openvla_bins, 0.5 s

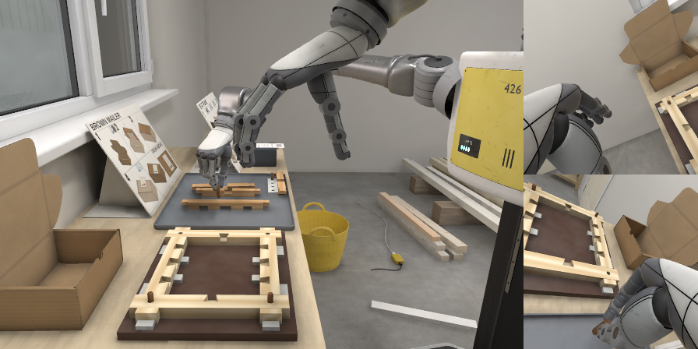R -116 26 1013, 0 95 31, -54 26 -80, 0, tips 17 41 134, 17 62 135, 7 49 68, -11 46 60. L 40 -29 476, -1 95 30, 98 -6 21, 104, tips 9 10 133, 25 -112 135, 6 -113 135, -11 -113 131. Base. Camera 448, 1 -95 -31

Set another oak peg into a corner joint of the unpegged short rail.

86 154 53 128 128 128 0 128 128 128 128 128 128 128 128 128 128 128 128 128 128 128 128 128 128 255 128 128 128 128 128 128 128 128 128 128 128 128 128 128 128
